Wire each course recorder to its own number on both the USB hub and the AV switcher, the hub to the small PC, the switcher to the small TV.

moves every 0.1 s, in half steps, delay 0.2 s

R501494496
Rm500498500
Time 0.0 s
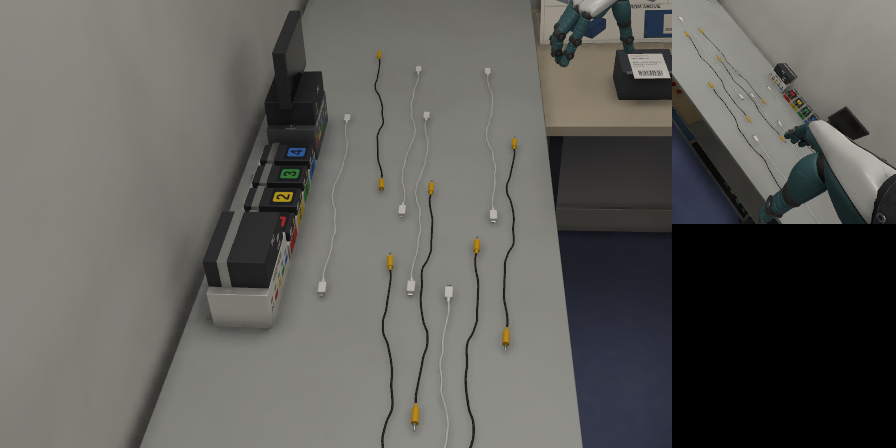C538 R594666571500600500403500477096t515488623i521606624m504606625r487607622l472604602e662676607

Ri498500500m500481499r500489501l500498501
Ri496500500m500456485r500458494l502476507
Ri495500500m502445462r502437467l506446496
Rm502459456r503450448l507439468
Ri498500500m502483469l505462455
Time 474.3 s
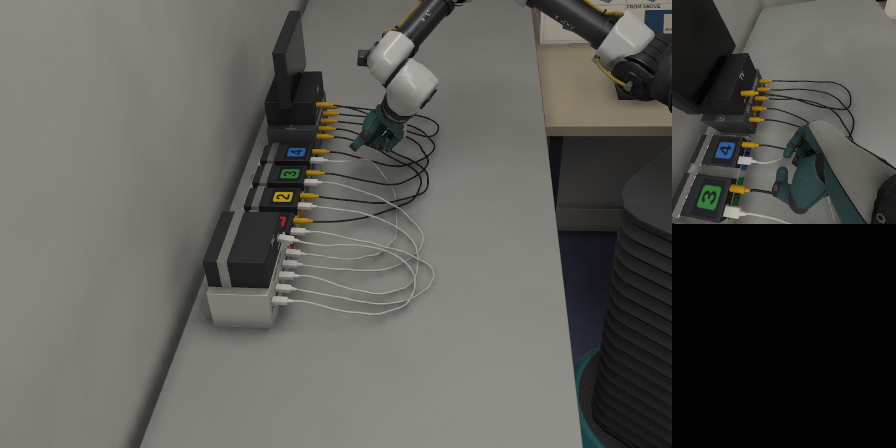C538 R489720593433573490527537589005t517532607i518562608m507543574r490540566l479539559e561646628

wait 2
R503494499 B502501502
B510504508
B521507516
R500498494 B532511524
B539513530
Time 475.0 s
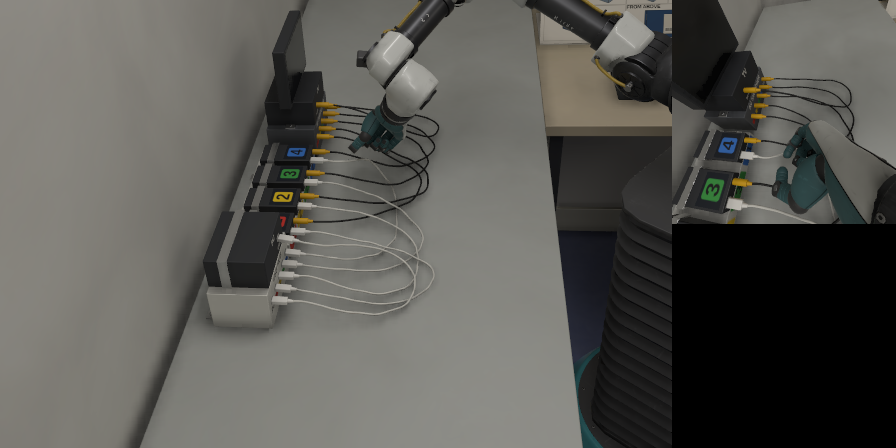C538 R487720587433573488524537589005t517532607i518562608m507543574r490540566l479539559e558645622

B542515534
B542515534
B540515532
B533512526
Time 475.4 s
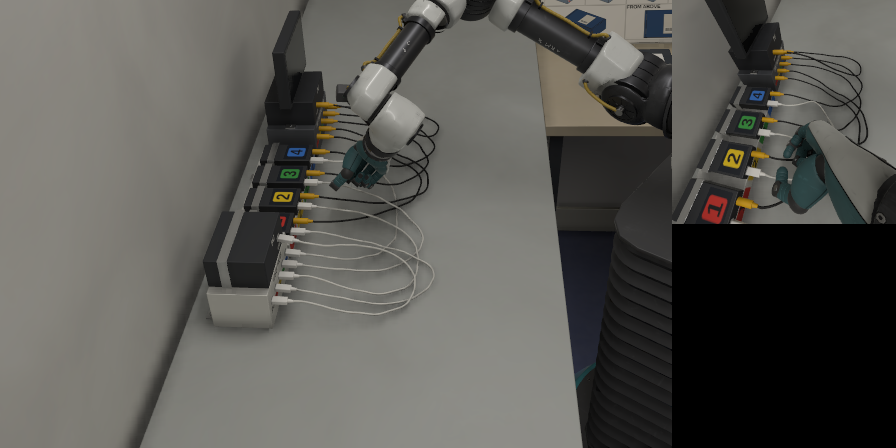C538 R477720553434573482516537592005t517532607i518562608m507543574r490540566l479539559e545645596

B524508519
B512504510
hold
hold
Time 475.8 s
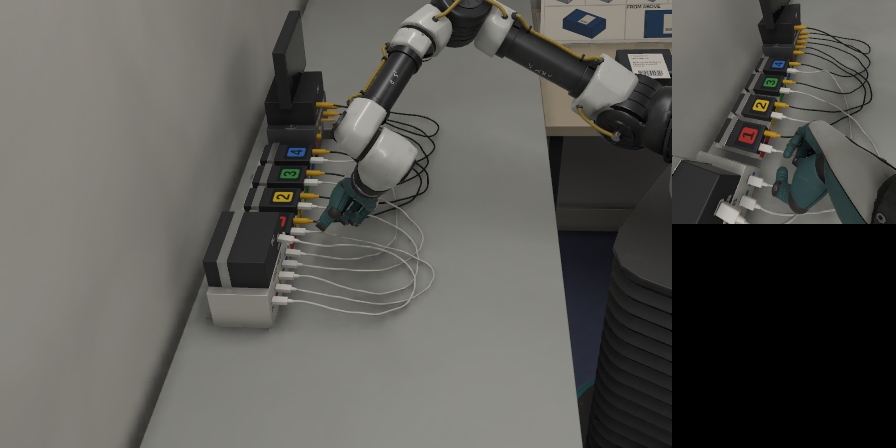C538 R473720532435573479511537592005t517532607i518562608m507543574r490540566l479539559e538646580

hold
hold
hold
hold
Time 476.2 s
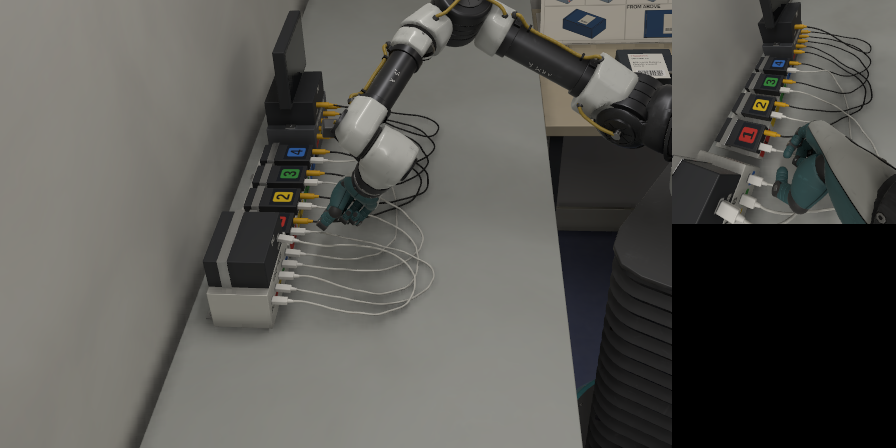C538 R474720533435573478511537592005t517532607i518562608m507543574r490540566l479539559e538646580

hold
hold
hold
hold
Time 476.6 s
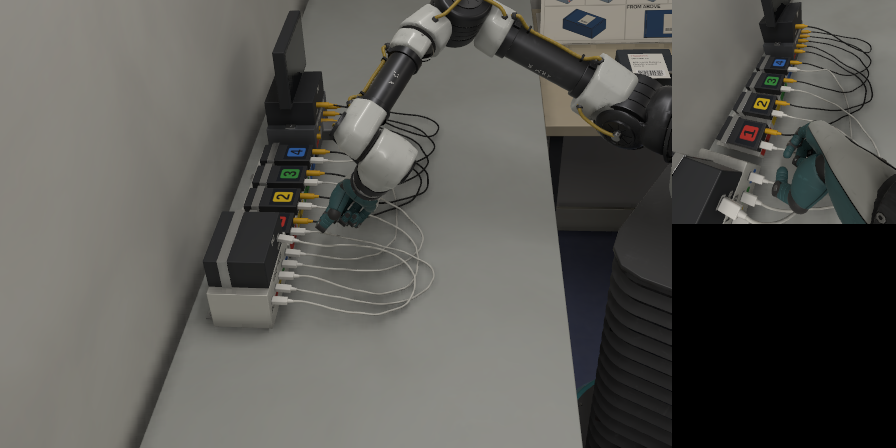C538 R473720533435573478511537592005t517532607i518562608m507543574r490540566l479539559e538646580

hold
R498502493493500502500
R494510487486502504500
R489516482481502507500
R490516480481502507500
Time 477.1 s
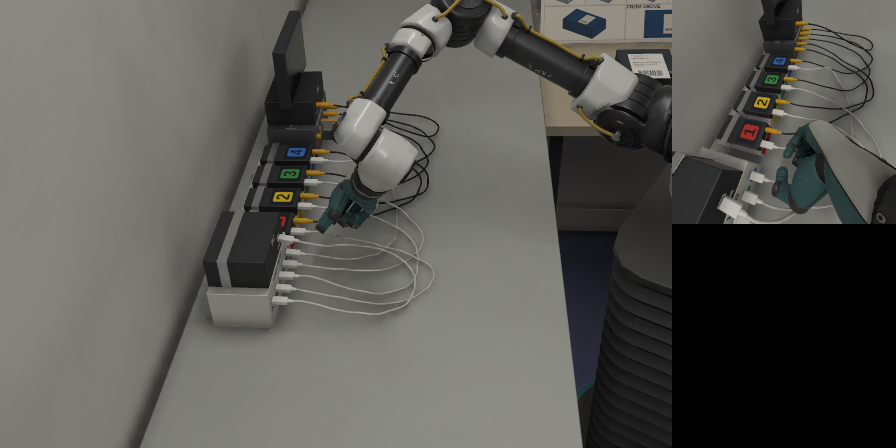C538 R473721531435572475511541591005t517532607i518562608m507543574r490540566l479539559e538646580

R490514480484502505500
R489514482486502504500
R490510484
R494510486
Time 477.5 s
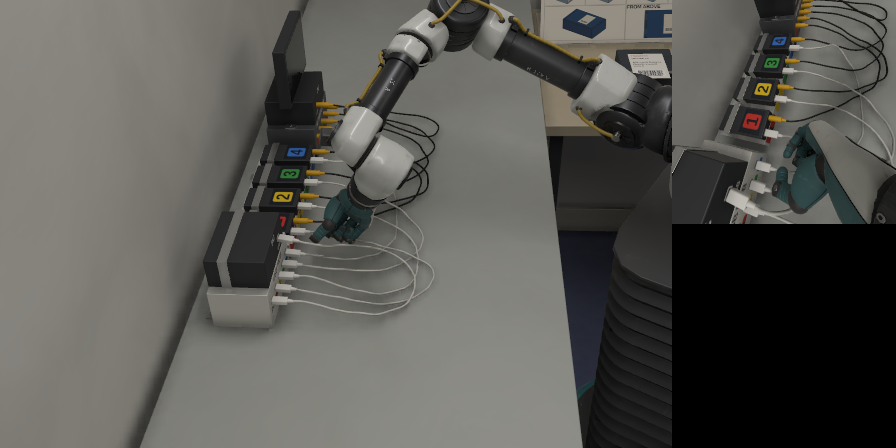C538 R470725527432566469511551585005t517532607i518562608m507543574r490540566l479539559e537647579

R495508490
R496508494
R499508497
R499508497
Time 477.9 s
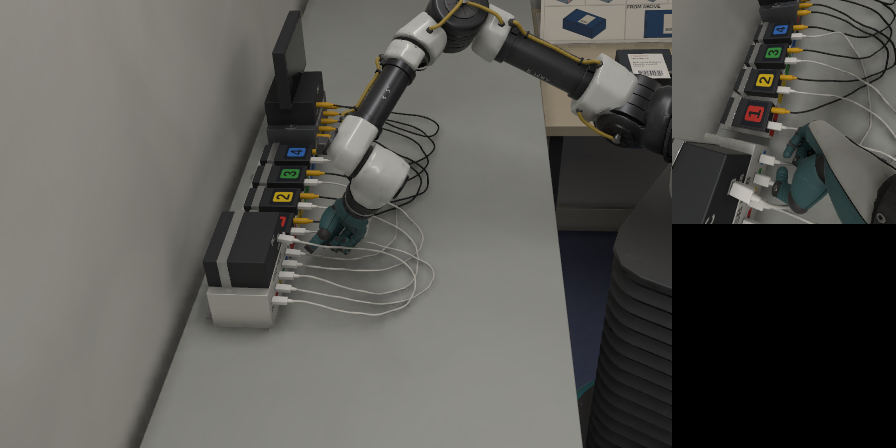C538 R468727525431565468510552585005t517532607i518562608m507543574r490540566l479539559e536646574

hold
hold
hold
Rt500504500i501495500
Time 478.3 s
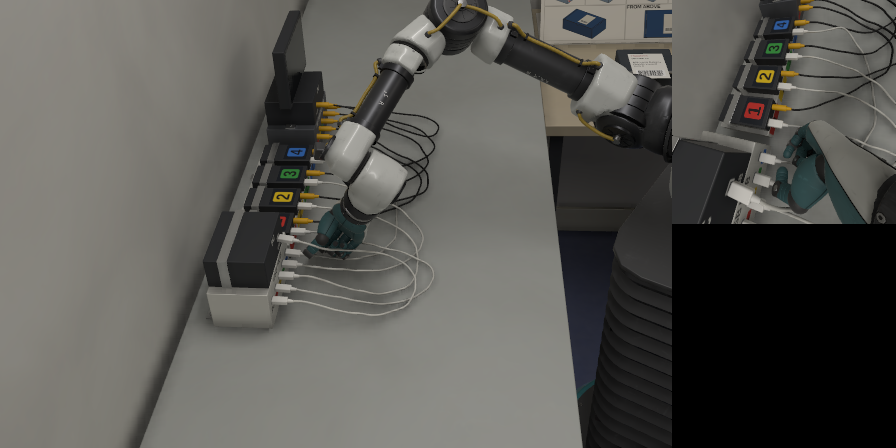C538 R467729525431565468510552585005t517532607i518562608m507543574r490540566l479539559e535646572

hold
Rt500504500i501495500
Ri500495500
Ri500495500
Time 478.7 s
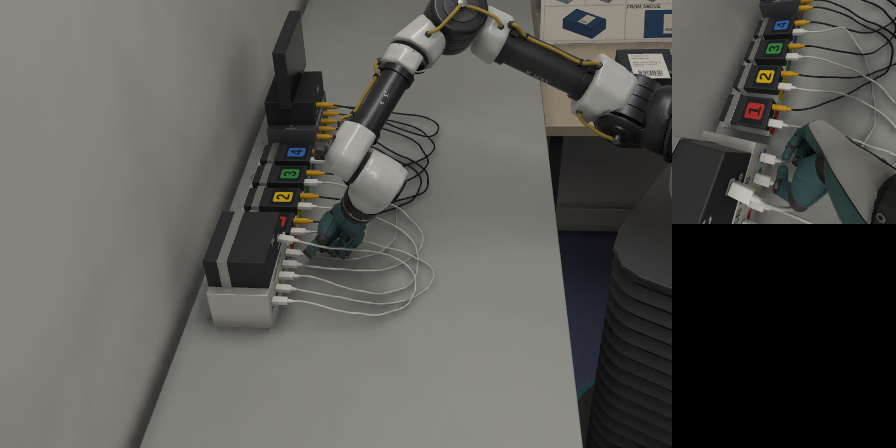C538 R467729525431565468510552585000t518536607i519557608m507543574r490540566l479539559e536646573

Rt500497500i500495500
Ri501495499
Ri501495499
Rt500501499i500499499
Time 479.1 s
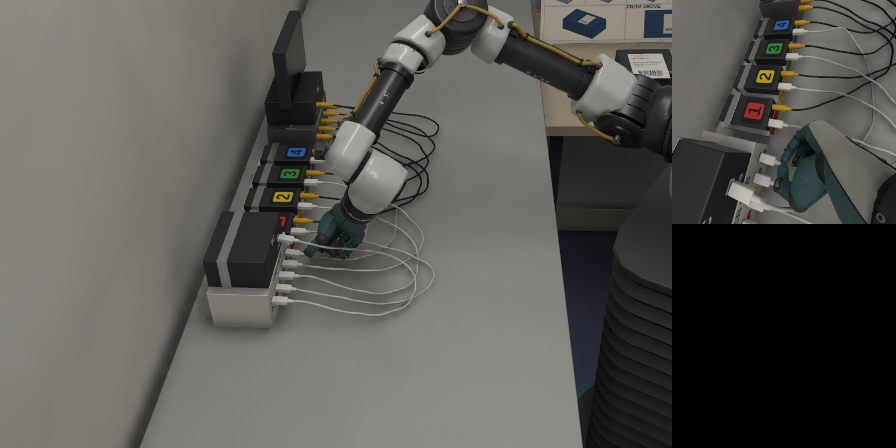C538 R467729525431565468510552585000t517534607i519551608m507543574r490540566l479539559e536646573

Rt501506498i501497498m500500499r500500499l500501499
Rt501509496i501494495m500500497r500500497l501500497
Rt501510495i502492494l501500497
Rt501509496i502492495m500500497r500500497l501501497
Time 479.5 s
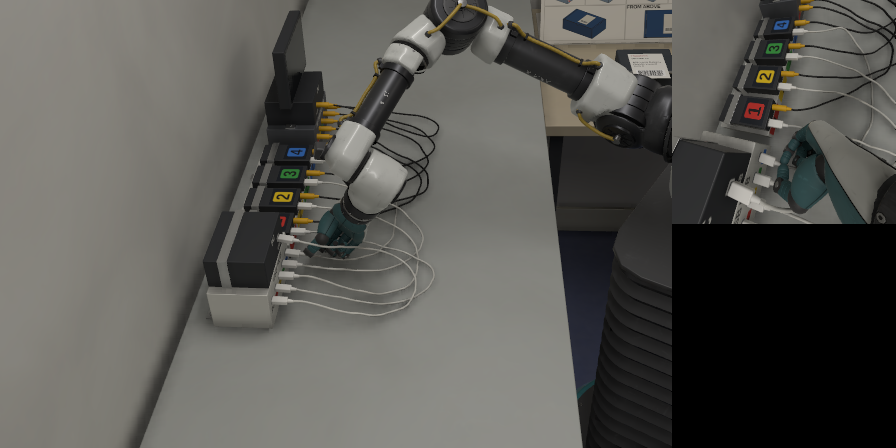C538 R467729525431565468510552584000t518538605i520549606m507543572r490540564l479539557e536646573

Ri502492496m500500497r500500497l501500498
R495496503m500500497r500500497l500500498
R489496503t501509496i502492495m500500497r500500497l500500498
R482496503t501510495m500500497r500500497l500500498
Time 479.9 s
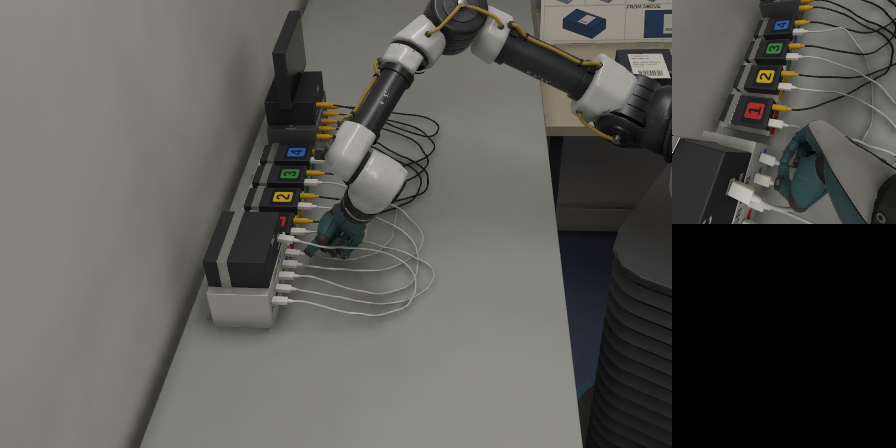C538 R466729525431565468510552584000t518538606i520548607m507543569r491540560l479539554e535646572

R482498503m500500497l500501498
R482498503m500500497r499501498l500501498
R480498502m500500497
R483498501m500501498l500501499
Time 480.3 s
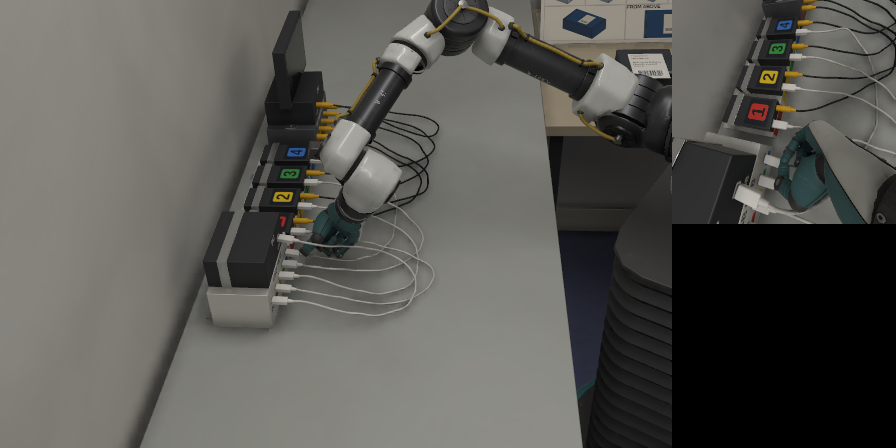C538 R465729525432566468511552585000t518539605i520549606m507543565r490540558l479540552e535646571

Rt501509496r500501499l500501499
Rm500501499r500502499
Ri501493496
Rt500504499i500498499m500501498r500501498l500501499
Rt500501500i500500501m500501499r500501499
R483498501i500500501m500500502r500500501l501500502
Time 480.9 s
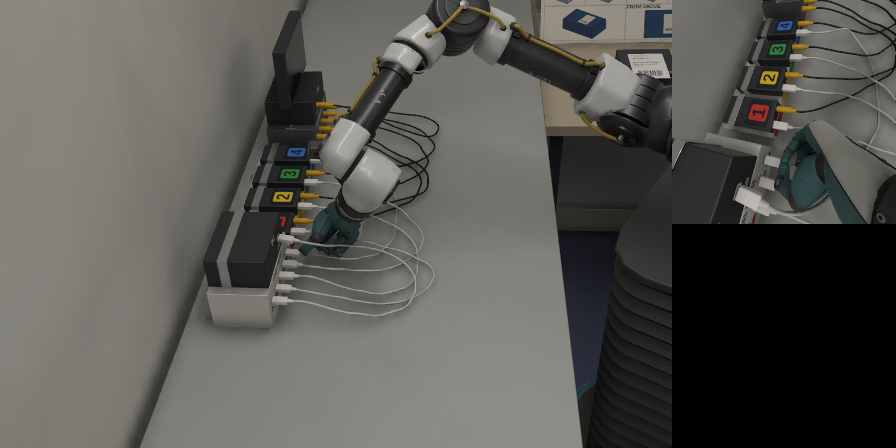C538 R465729525432566468511552584000t518539605i520550606m507545562r490542555l478542550e535647572

Ri500500501m500499504r500499503l501499503
Rt500501500m499499504r500499504l501498503
Rt500502499i501497500m499499504r500499503l500499503
Rt500506498i501493498m500500502r500500501l500499501
R498498499500500500500t502514493i503487493
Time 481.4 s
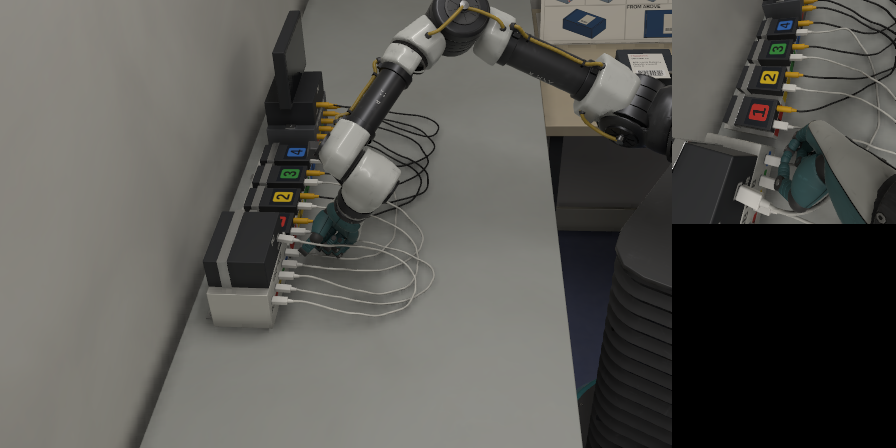C538 R465729525432566468511552585000t518538605i520550605m506544566r490542559l479541553e535647571

R492496499t503524485i504480485m500500499l500500499
R492498499499498502500t503521487i503482487
R494496498499498502500t502511494i502493495m500500502r500500502l501500502
R494498498t500498500i499507500m500498504r500498504l500500502
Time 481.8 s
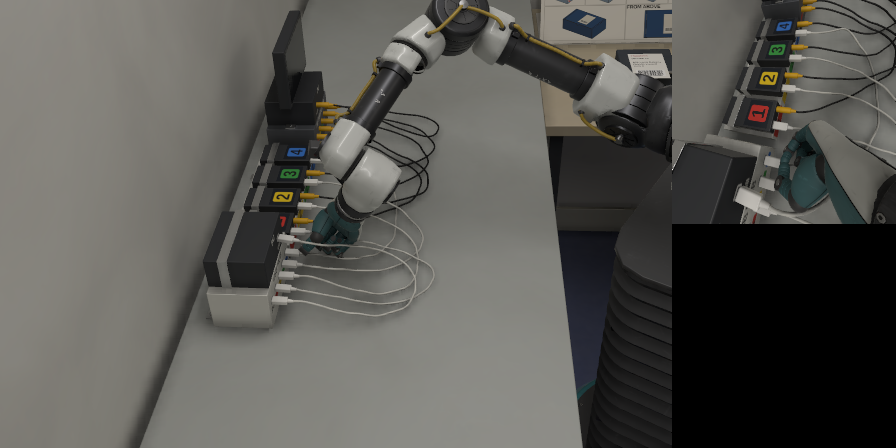C538 R465729526431566468511552584000t518539605i520549606m506544567r490542559l478540553e535647572

R496498499t500492502i498513501m500498505r500497504l501499505
R498498499t500492503i498514503m500499504r500498503l500499504
Rt500495501i498513504r500500502
R501494503i498510504m500501502
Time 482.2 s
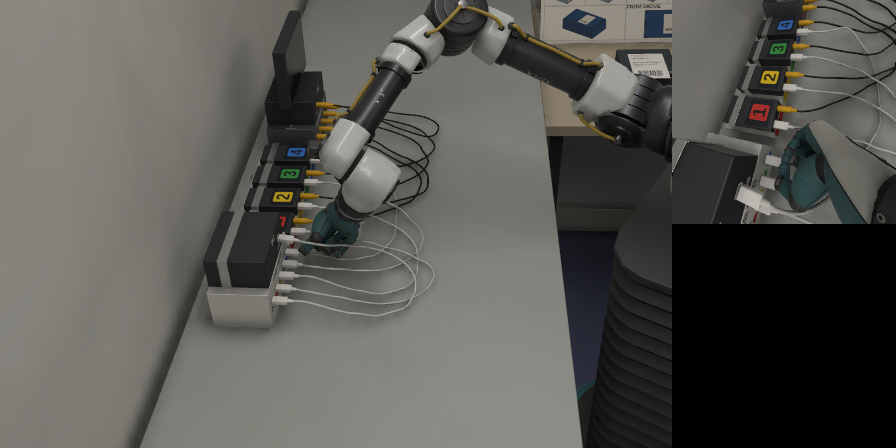C538 R465729525431565468510553584000t517535606i519555604m506542571r490539563l479540557e535646572

R506492502r500501501
R510486503i500502501r500501501
R513480506i500500501m500501501
R517470514i500499500
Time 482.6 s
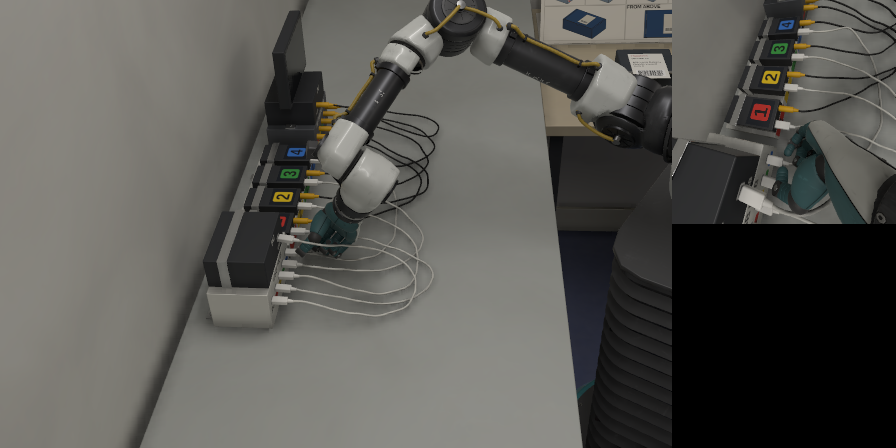C538 R465728525431565468510553584007t517532606i517566609m506543574r490540565l478539559e535646573

R522460524i500498500
R521462526i500498499
R512478514i500497499
hold
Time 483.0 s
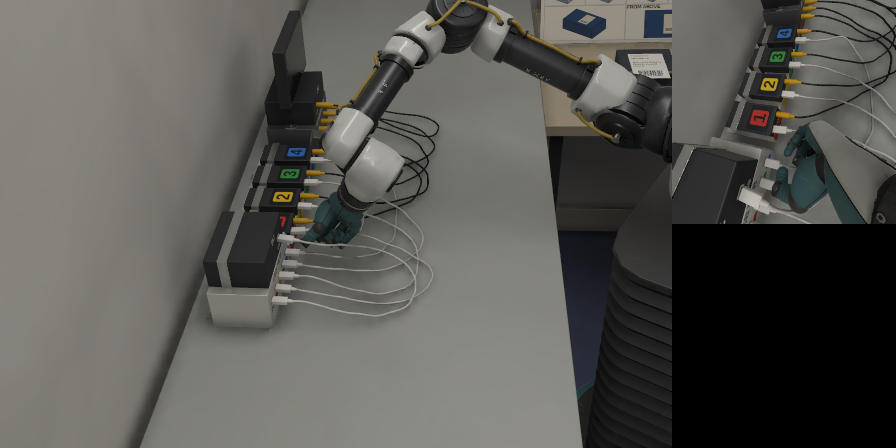C538 R468722529431565467510553584007t518532606i517564609m507544574r490540566l478539559e537650583

hold
hold
R506478506i500499500
R509460511503502497500
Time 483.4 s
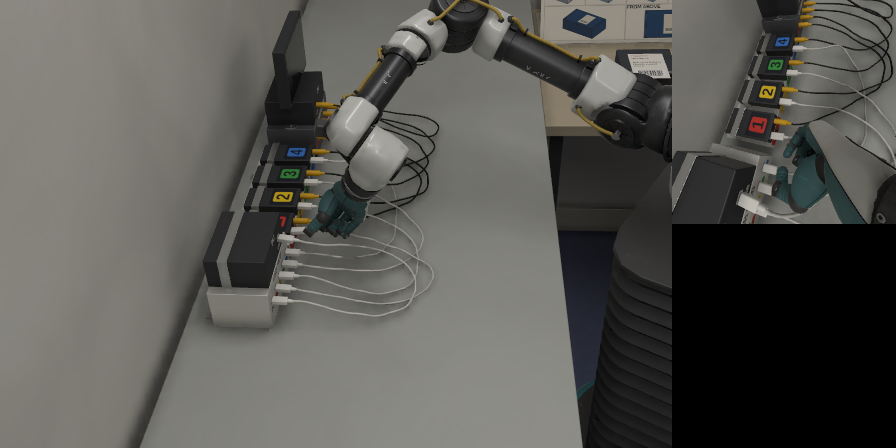C538 R468722529431565468510553584006t518532606i518563608m507544574r490540566l478539559e537650583

R505440516511504491500
R501432517520504483500
R498436512523504482500
R498452508519504485500
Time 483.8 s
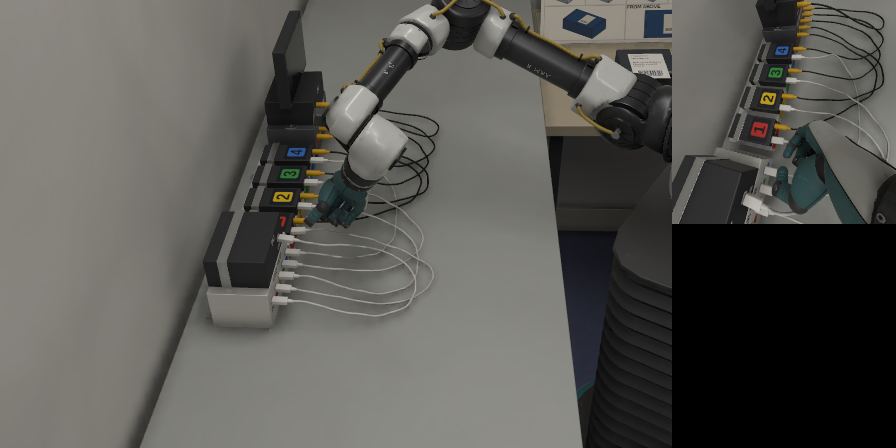C538 R469714532434569472514548587005t517532606i518562608m507544574r490540566l478539559e540645582

R497472503511502491500
hold
hold
hold
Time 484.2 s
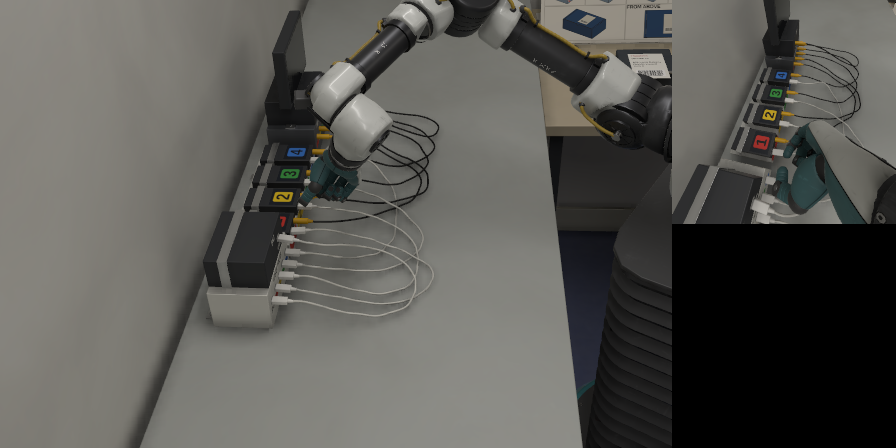C538 R468706533440578481520537591005t517532606i518562608m507544574r490540566l478539559e540639575

hold
B500500505
B500500519
B501499537
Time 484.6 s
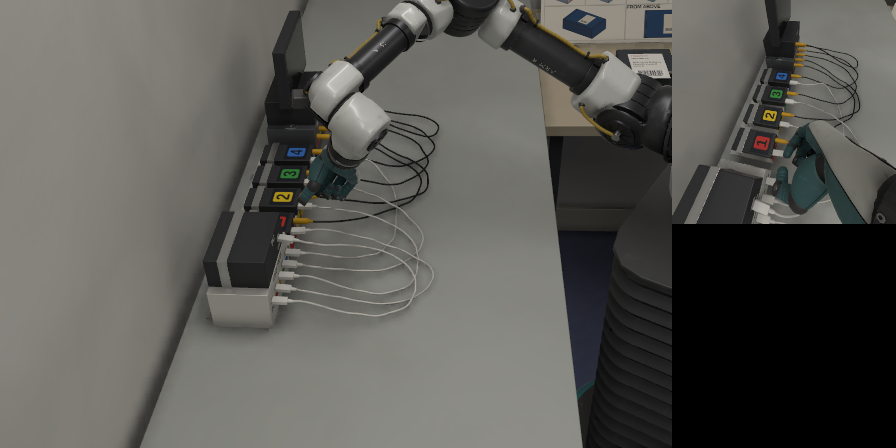C538 R468706533440578481519537591005t517532606i518562608m507544574r490540566l478539559e540639575

B501499550
B501499552
B500499543
R505494504 B500499526
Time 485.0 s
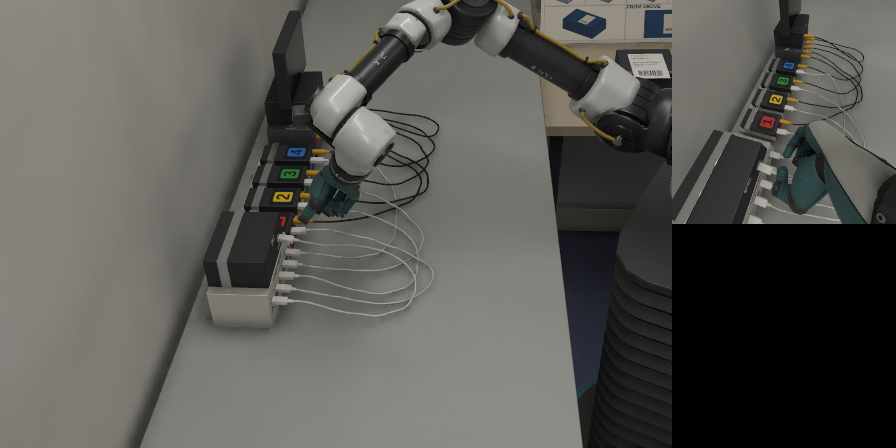C538 R469707513443578475509537593005t517532606i518562608m507544574r490540566l478539559e536639561

hold
hold
hold
hold
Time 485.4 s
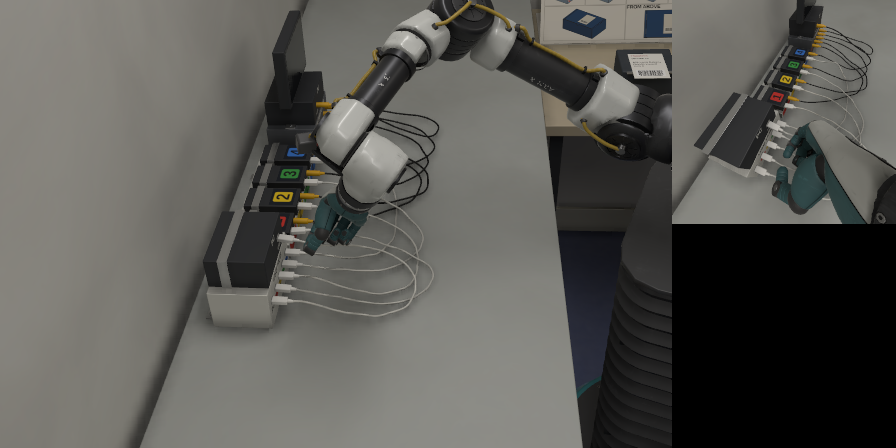C538 R471706502444578471503537593005t517532606i518562608m507544574r490540566l478539559e535639556

R502496501501500498500
R500494513506500487500
R496494526515498473500
R494494538522498459500
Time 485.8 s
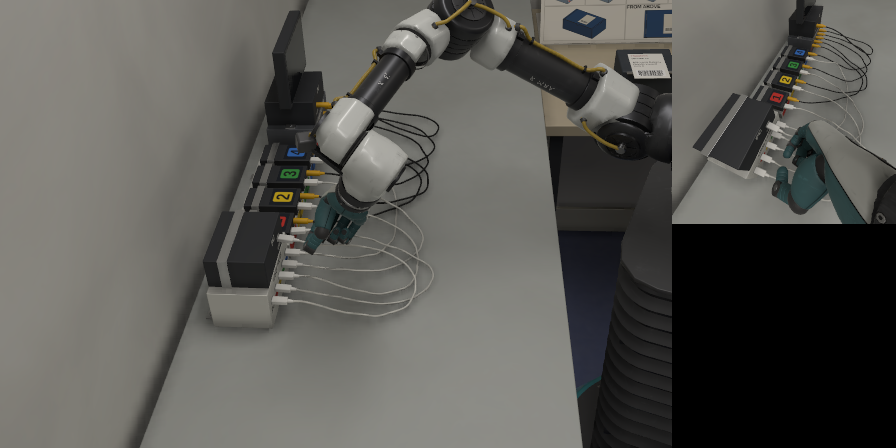C538 R471706503447580472505535593005t517532606i518562608m507544574r490540566l478539559e535639556

R490500543529498450500
R487510546532498447500
R485522546532498447500
R486534537526498460500
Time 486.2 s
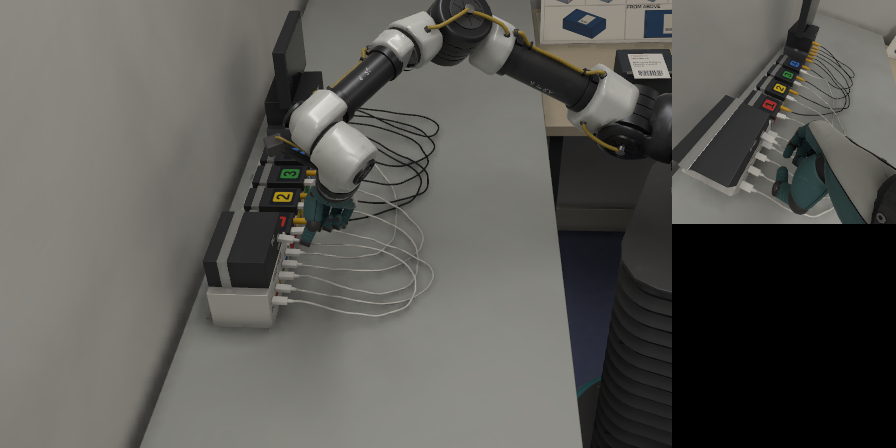C538 R470707510471594485511519598005t517532606i518562608m507544574r490540566l478539559e532642548

R490542526517498474500
R496528513510498489500
R502510507
R504496501
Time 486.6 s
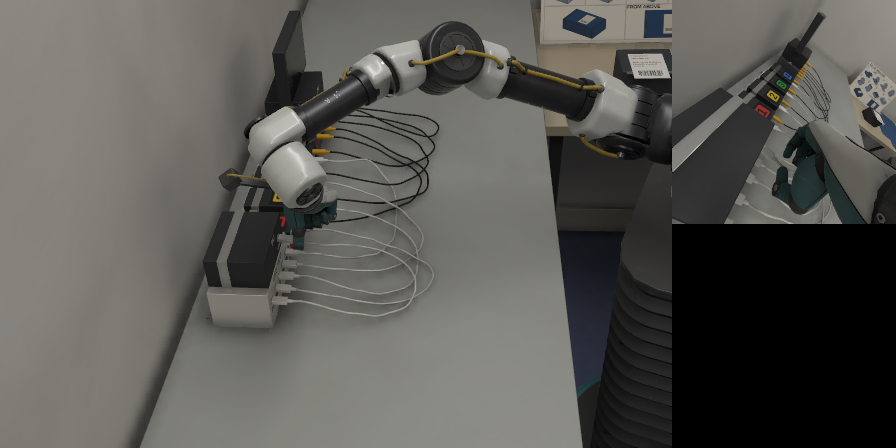C538 R467715517496600500512501599005t517532606i518562608m507544574r490540566l478539559e529649538

hold
hold
Rt500504501i501495500
R504498501498502499500
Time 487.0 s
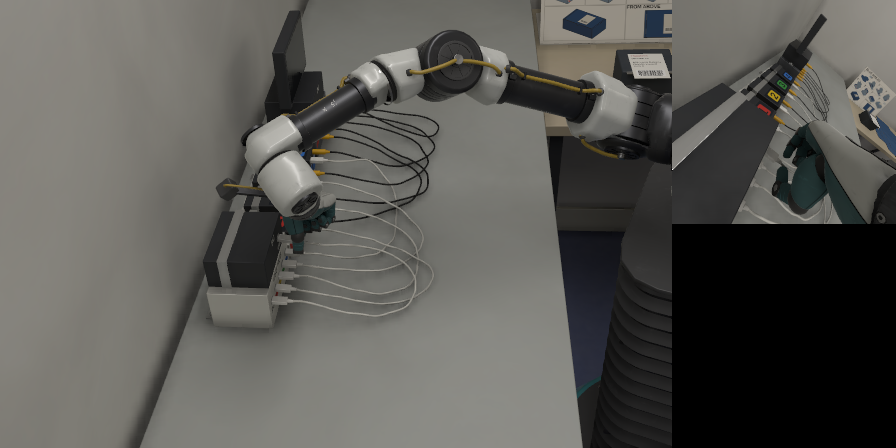C538 R467716518497600501512499599005t517532606i518562608m507544574r490540566l478539559e529649538

Rt500504500i501494499
Ri500494500
Ri500495500
Rt500497500i500499500
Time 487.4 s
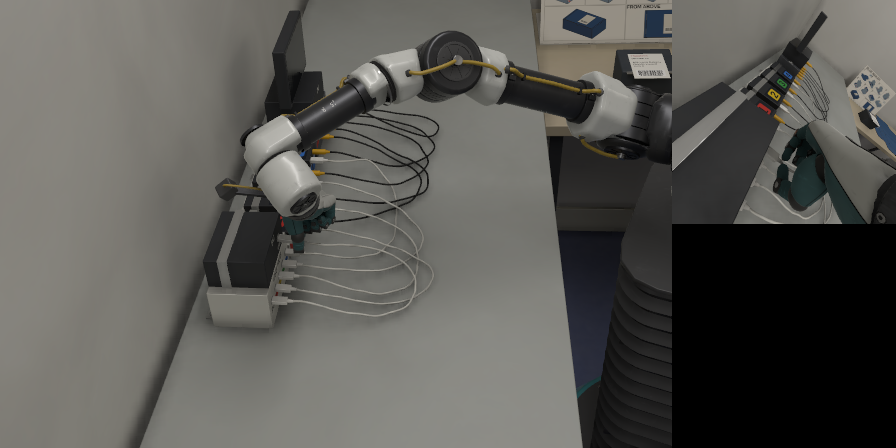C538 R467716517497600500513500599000t518537606i519554608m507544574r490540566l478539559e529649538

Rt500501499i500497498m500500499
R501496503t501503498i501496497m500500497r500500498l501500498
R497496503t501505498i501495498r500500497
R490494505t500503499m500500497l501500497
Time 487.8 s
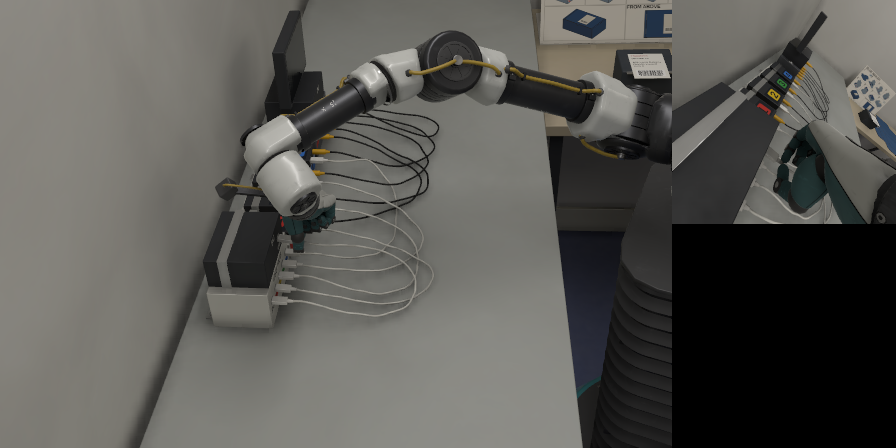C538 R467716518497600500513500599000t518537606i519552607m507544573r490540565l479539559e529649538

R484494505t501504498m500500497r500500497
R485494508t502505498i501495497m500500497l500501498
R490496505499498502500t501506497i501494496m500500497r500501498
Rt501506497i501493495m500500497r500501498l500501498
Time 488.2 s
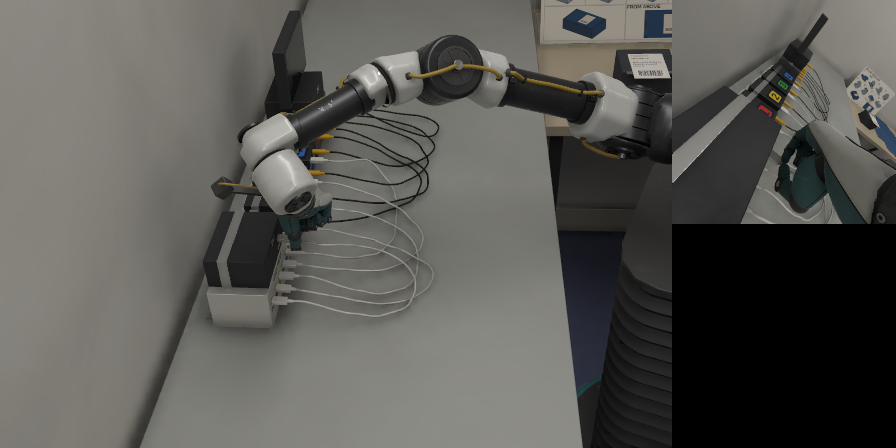C538 R466715518497600500513500599000t517538606i519553608m507544569r491540562l479539556e528651536

R489498503t502507497i502492495
Ri502491495m500501498r499501498l500501498
Rt502507496i502490494m500501498r499501498
R485498501
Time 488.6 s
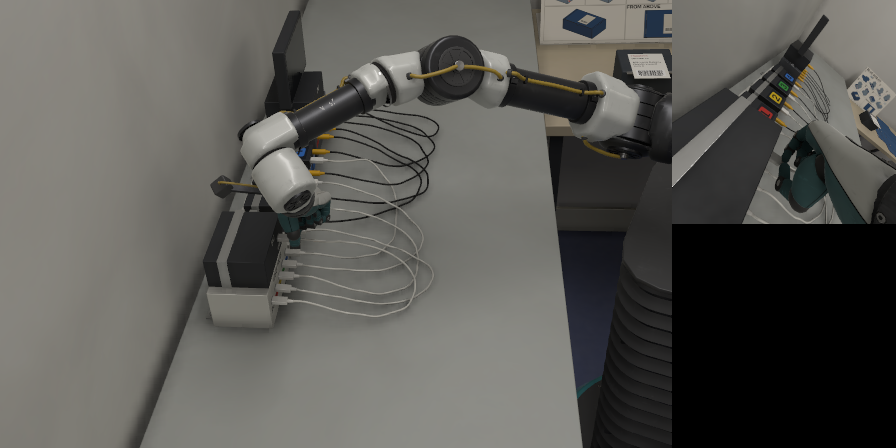C538 R466715519497600500513500599000t517538606i521554609m507544566r490541559l479541554e528651536

R485500501t501509495i500489493m500500498r500501498l500500498
hold
hold
R500498500500500500500
Rt502506497i501492495r500501499
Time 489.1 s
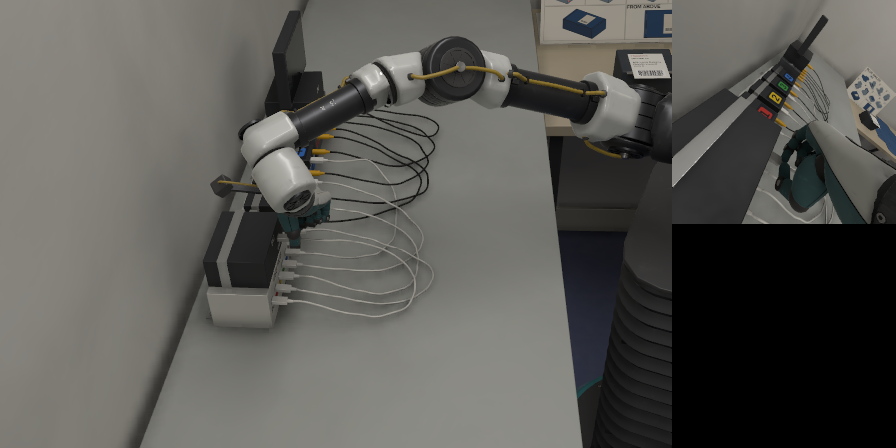C538 R466715519497600500513500599000t516539606i519553609m507545564r490542557l478541551e528651536

R502498501t500502499i500497499r500500499
R504498501t500499500i500501500r500499500
R506498502t500497500i500503500r500500501
Rt500494501i500505500
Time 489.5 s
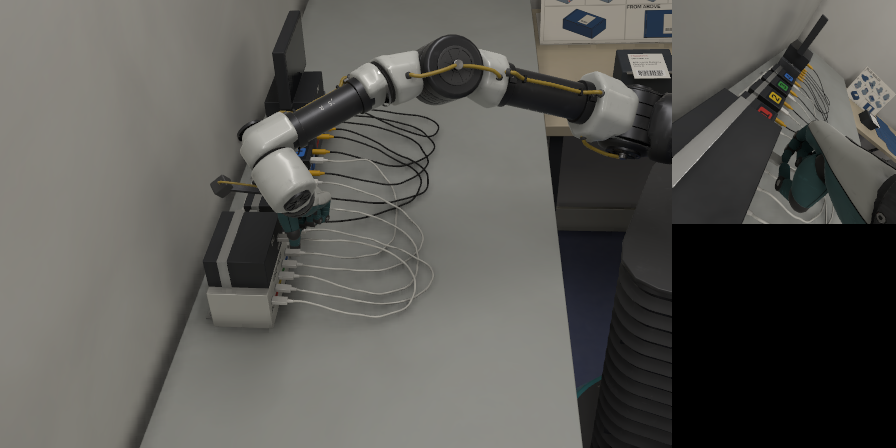C538 R466715519497600500513500599000t516538606i519553609m507545563r490543556l478541551e528650537

R506496502t500492502i499511500m500499505r500498503l500499501
R508494501t501496500i499510499m500500506r500497504l500498505
R508492501t501498500i499505499m500500506r500499506l500499504
R508490501499500502500i499500500m499500506r500500505
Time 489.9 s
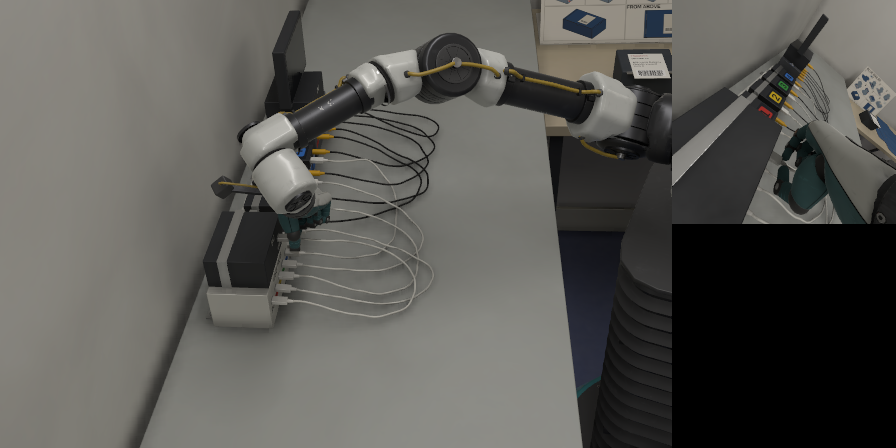C538 R466715519497600500513500599007t517531607i518564608m507544567r490540559l478540553e528650538

R508484501i500498500l501500502
R510474501r500500502
R519458500m500500502r500500502l500500502
R532446498500498500500l500500502
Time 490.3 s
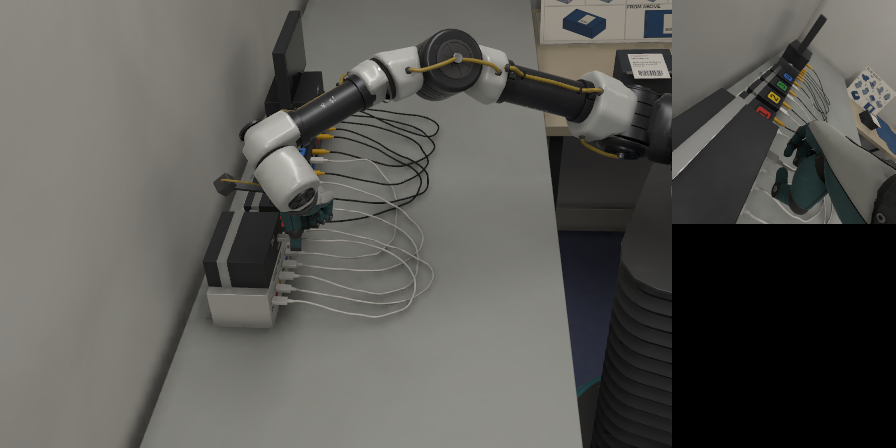C538 R467714518496600500513500599008t517531606i518564608m506544573r490540564l479540556e529648539

R547448496500494500500
R560458496500490500500l500500502
R578462494500480500500
R593460492501472498500
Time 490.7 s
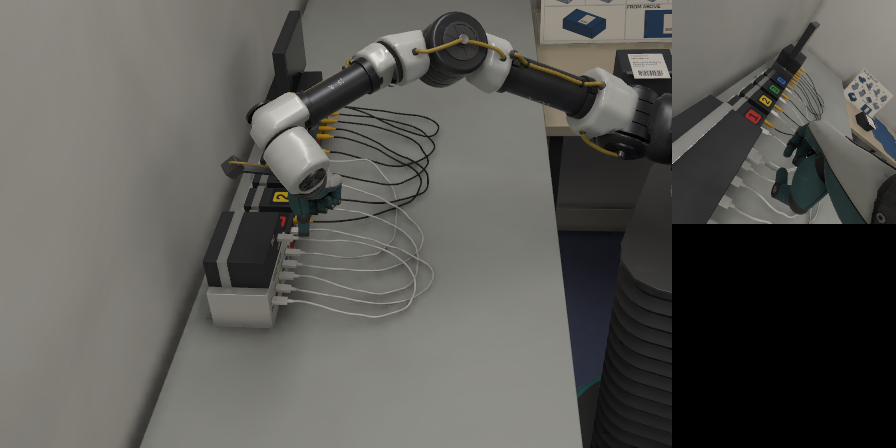C538 R475704517496600500509501600007t517531606i518563608m506544574r490540566l478539559e532642545

R604456489501464498500
R606456490500462500500
R606456490500462500500
R602456489501462498500
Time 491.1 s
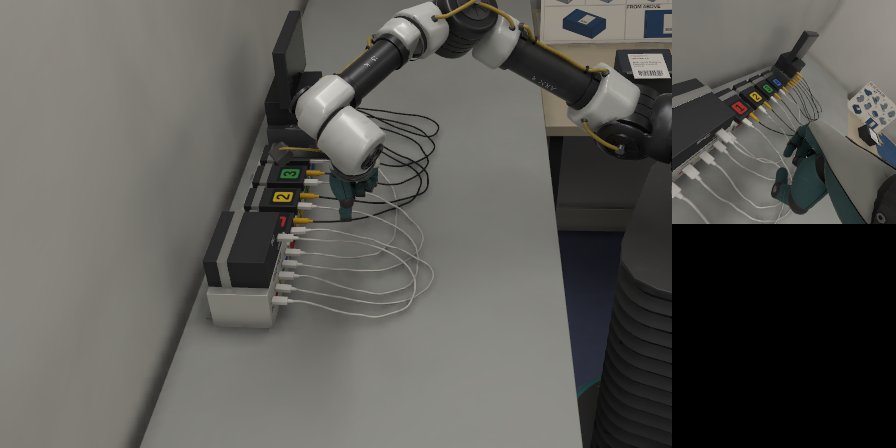C538 R491697516496600499490500599007t517531606i518563608m506544574r490540566l478539559e538635557

R587464490501466498500
R570472493501472498500
R541484496501484498500
R517492499
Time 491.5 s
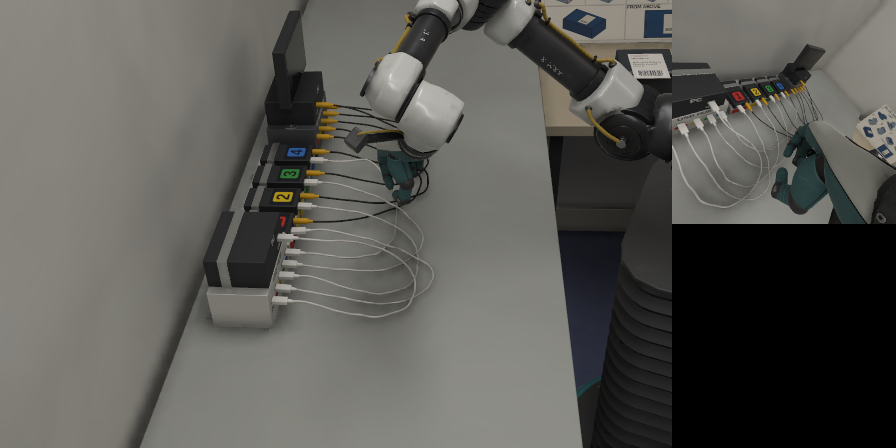C538 R510690513496600499466500594007t517531606i518563608m506544574r490540566l478539559e545628564

hold
R502496501
hold
hold
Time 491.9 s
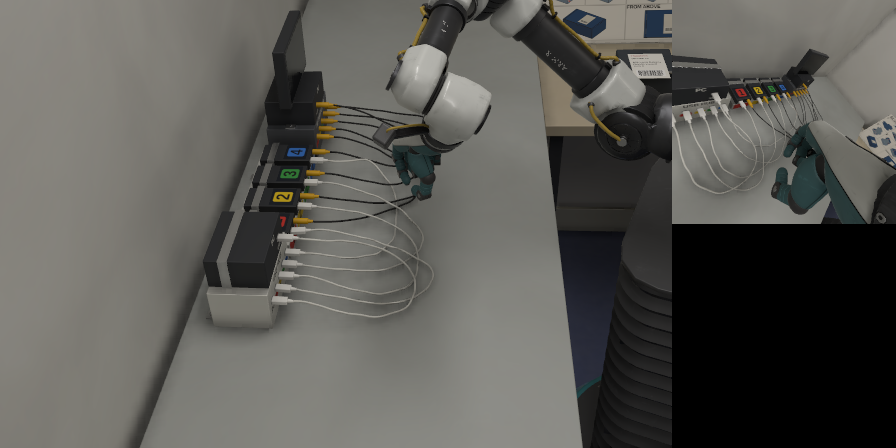C538 R513689513497600499461500592007t517531606i518563608m506544574r490540566l478539559e546627564

hold
hold
hold
hold
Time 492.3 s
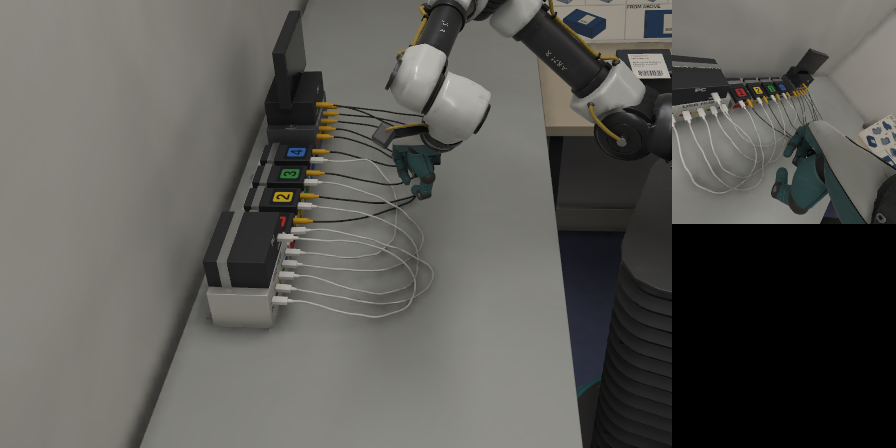C538 R513689513497600499461500592007t517531606i518563608m506544574r490540566l478539559e546627564

hold
hold
hold
hold
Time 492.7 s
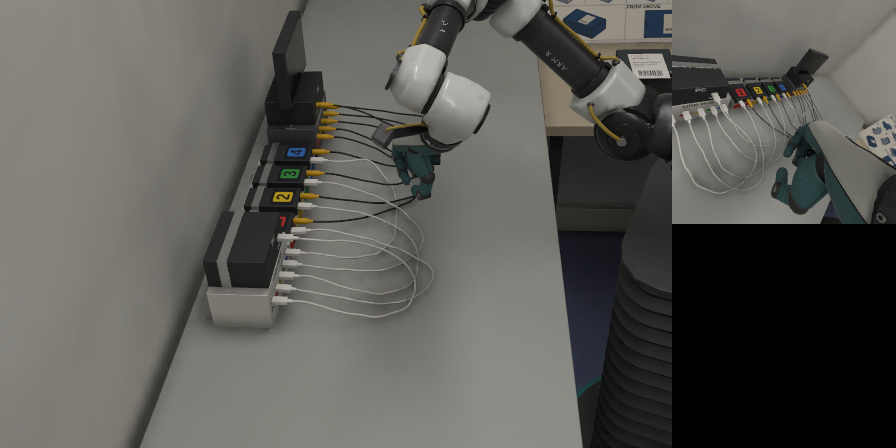C538 R513689513497600499461500592007t517531606i518563608m506544574r490540566l478539559e546627564

hold
hold
hold
hold
